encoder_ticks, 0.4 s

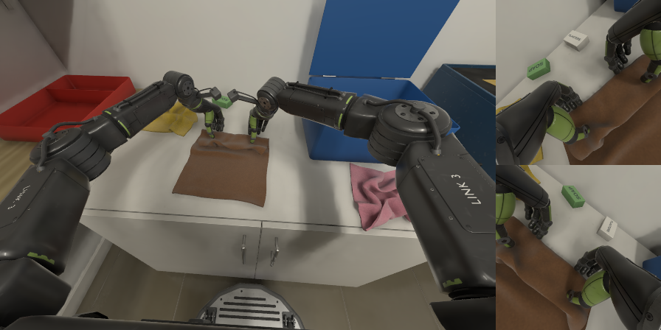R joints 92 8 -102 59 80 -56 55, 636 16 35, -15 15 -98, 99 9 -14, 40, tips 15 19 125, 21 74 125, 4 75 125, -13 76 121, -27 77 109. L joints 79 27 -74 58 79 -64 14, 652 151 36, -19 -11 -98, -94 32 15, 40, tips 15 -19 124, 21 -74 125, 4 -75 125, -12 -75 122, -28 -77 109. Torso joints 296. Base. Head 3 49. Camera 103 5 482, 66 3 -75, 5 -100 0
3095,2143,892,2716,2957,1416,2674,40,15,19,125,21,74,125,4,75,125,-13,76,121,-27,77,109,2952,2354,1201,2711,2943,1319,2205,40,15,-19,124,21,-74,125,4,-75,125,-12,-75,122,-28,-77,109,296,0,0,2048,2080,2602

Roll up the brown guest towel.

3083,2142,889,2712,2947,1425,2676,40,15,19,125,21,74,125,4,75,125,-13,75,121,-27,77,109,2941,2352,1201,2705,2938,1330,2201,41,15,-19,124,21,-75,125,4,-75,125,-12,-75,121,-28,-78,109,296,0,0,2048,2079,2602
